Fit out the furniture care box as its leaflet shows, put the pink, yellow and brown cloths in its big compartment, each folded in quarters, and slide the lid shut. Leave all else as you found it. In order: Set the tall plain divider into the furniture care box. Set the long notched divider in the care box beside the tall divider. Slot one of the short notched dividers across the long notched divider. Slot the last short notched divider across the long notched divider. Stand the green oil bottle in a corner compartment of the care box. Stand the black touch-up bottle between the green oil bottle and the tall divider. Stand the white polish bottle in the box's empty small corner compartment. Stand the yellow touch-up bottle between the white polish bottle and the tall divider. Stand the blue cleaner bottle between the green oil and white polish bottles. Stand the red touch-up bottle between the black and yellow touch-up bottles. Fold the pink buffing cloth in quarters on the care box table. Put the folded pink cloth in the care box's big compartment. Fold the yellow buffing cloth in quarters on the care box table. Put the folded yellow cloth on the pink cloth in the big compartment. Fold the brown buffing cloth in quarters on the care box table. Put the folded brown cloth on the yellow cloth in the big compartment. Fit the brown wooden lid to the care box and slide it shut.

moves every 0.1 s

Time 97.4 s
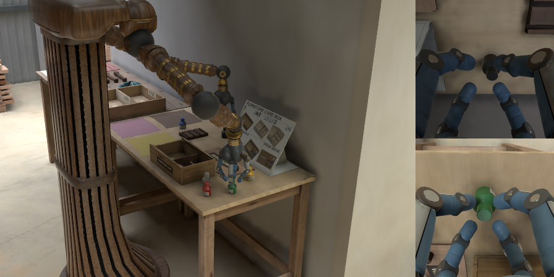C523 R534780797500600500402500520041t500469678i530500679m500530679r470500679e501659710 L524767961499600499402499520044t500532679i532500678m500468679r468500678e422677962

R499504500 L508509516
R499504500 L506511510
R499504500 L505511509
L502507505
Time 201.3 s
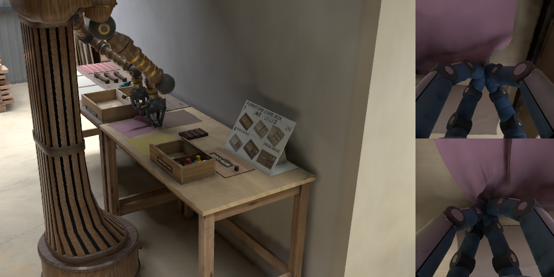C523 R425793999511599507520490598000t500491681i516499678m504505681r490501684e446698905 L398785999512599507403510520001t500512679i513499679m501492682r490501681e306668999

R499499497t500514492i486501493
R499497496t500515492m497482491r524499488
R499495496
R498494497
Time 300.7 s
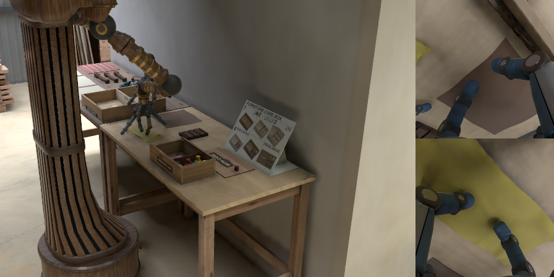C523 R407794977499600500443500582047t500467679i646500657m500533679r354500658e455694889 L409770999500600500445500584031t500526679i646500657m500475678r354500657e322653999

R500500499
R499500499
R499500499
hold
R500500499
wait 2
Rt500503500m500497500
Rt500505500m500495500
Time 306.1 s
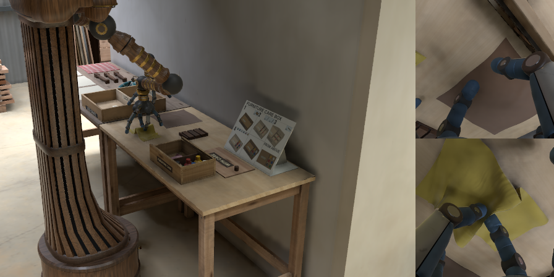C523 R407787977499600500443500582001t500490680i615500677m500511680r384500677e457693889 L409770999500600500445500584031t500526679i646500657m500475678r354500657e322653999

R499484499
R499484499
R500485499
R500490499
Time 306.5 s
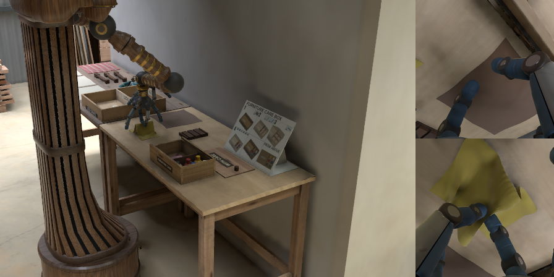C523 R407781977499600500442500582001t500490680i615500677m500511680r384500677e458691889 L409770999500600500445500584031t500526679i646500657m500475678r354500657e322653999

hold
hold
hold
R500495498
R500490498
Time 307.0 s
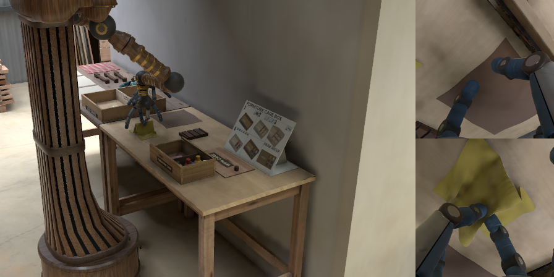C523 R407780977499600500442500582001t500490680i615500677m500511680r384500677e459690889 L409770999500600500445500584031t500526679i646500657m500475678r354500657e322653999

R500482498
R500475497
R501469496
R501465495e510487501
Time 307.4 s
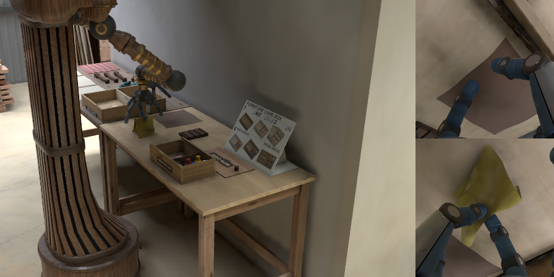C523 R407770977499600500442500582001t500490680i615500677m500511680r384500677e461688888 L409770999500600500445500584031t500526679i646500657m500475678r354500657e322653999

R502466493500501499500e511486499
R504468489e510487495
R508470482e511488486
R511471475e513486479
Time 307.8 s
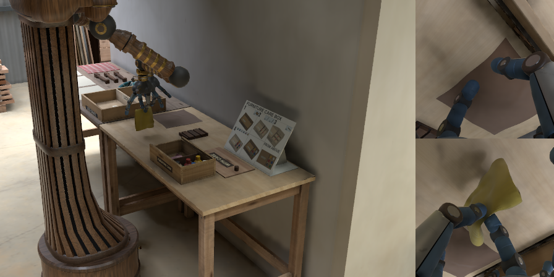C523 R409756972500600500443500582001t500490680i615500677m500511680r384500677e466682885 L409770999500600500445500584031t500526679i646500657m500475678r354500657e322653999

R514474469
R515478466
R515484466
R514489467
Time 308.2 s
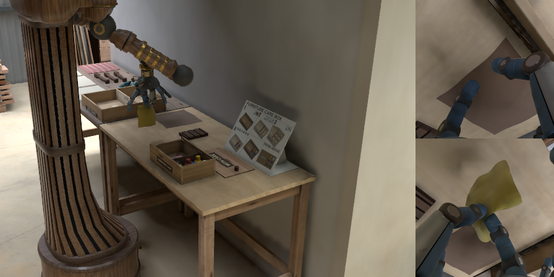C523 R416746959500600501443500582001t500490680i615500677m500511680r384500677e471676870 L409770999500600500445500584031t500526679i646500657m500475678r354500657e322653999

R514493467
R514495467
R515495466499501500500
R516495464
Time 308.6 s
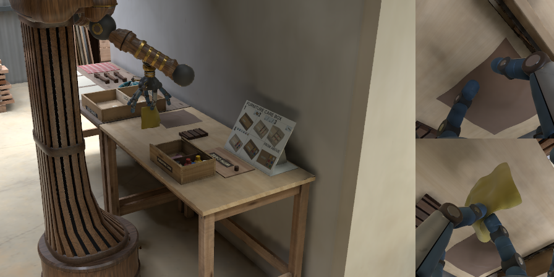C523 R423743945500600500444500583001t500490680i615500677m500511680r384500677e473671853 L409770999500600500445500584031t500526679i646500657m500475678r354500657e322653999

R516496464
R515496464
R516497464
R516497464
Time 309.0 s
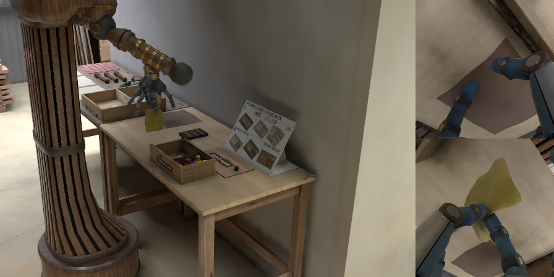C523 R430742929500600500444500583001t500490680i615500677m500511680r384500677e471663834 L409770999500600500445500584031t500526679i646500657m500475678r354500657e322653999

R517497464
R517498464
R517499465
R517500465499501500500
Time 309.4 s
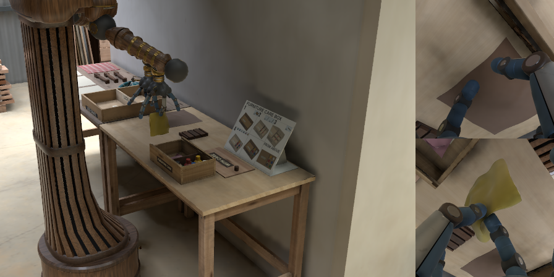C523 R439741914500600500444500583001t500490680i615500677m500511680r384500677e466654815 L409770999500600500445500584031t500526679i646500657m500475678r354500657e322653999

R517501466
R517502467
R517503467
R517503467
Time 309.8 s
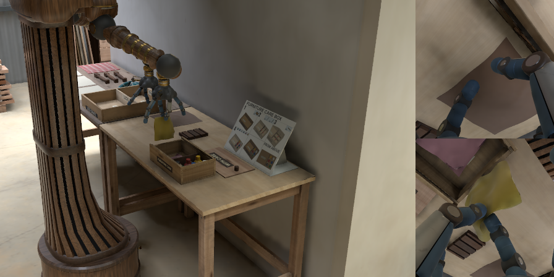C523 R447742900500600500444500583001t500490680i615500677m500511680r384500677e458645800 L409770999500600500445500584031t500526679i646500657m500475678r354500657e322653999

R515504471
R512504478
R508502485
R504501491
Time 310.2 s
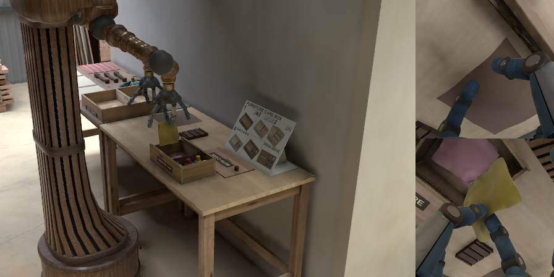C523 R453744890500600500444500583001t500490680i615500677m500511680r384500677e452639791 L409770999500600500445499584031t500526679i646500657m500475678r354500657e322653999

R502500496
L499499500
R499499499
hold
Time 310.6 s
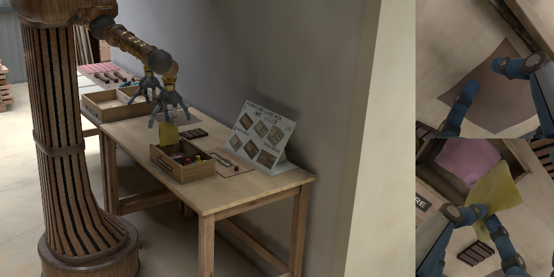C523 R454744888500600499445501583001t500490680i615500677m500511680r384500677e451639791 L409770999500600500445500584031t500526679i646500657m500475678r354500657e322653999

hold
hold
R498499501
R498499502501500500500
